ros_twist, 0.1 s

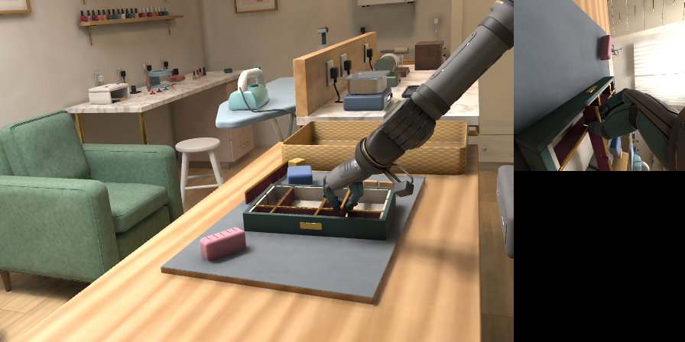R 443 165 61, 8 -54 -84, 99 17 -1, 2, tips 14 32 104, 18 48 105, 3 46 106. Base. Camera 253 1054 409, 36 -89 -29, -93 -35 -8

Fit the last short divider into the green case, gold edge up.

twist: {linear: {x: 0.000, y: 0.000, z: 0.058}, angular: {x: 0.00, y: 0.00, z: 0.00}}
gripper: {position: 0.007}
thumb: {thumb_x: 0.001, thumb_y: -0.024, thumb_z: 0.002}
index: {index_x: 0.000, index_y: 0.000, index_z: 0.000}
middle: {middle_x: 0.000, middle_y: 0.000, middle_z: 0.000}
cmd_vel: {linear: {x: 0.000, y: 0.000}, angular: {z: 0.00}}
